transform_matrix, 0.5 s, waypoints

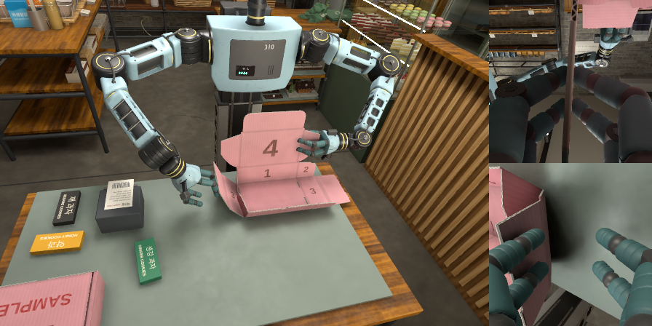R 479 -224 98, 0 57 -82, -1 -82 -57, 45, tips 19 -31 131, 19 31 131, -19 30 131, -19 -31 131. L 363 113 168, -6 -100 -2, 100 -6 3, 0, tips 18 7 128, 19 -5 130, -19 -6 131, -19 6 131. Base. Camera 1073 -290 776, -71 21 -67, 22 97 7
right matrix: 1.000 -0.006 0.003 0.479 -0.007 -0.819 0.573 -0.224 -0.001 -0.573 -0.820 0.098; gripper: 0.045; thumb: 0.019 -0.031 0.131; index: 0.019 0.031 0.131; middle: -0.019 0.030 0.131; ring: -0.019 -0.031 0.131
left matrix: 0.032 0.998 -0.060 0.363 0.015 -0.060 -0.998 0.113 -0.999 0.031 -0.017 0.168; gripper: 0.000; thumb: 0.018 0.007 0.128; index: 0.019 -0.005 0.130; middle: -0.019 -0.006 0.131; ring: -0.019 0.006 0.131
base: 0.000 0.000 0.000

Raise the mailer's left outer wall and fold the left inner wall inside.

right matrix: 1.000 -0.006 0.002 0.482 -0.006 -0.819 0.574 -0.224 -0.002 -0.574 -0.819 0.096; gripper: 0.049; thumb: 0.019 -0.036 0.131; index: 0.019 0.036 0.131; middle: -0.019 0.036 0.131; ring: -0.019 -0.036 0.131
left matrix: 0.031 0.998 -0.057 0.364 0.042 -0.059 -0.997 0.108 -0.999 0.029 -0.043 0.160; thumb: 0.018 -0.016 0.114; index: 0.019 0.031 0.099; middle: -0.019 0.034 0.097; ring: -0.019 -0.035 0.095
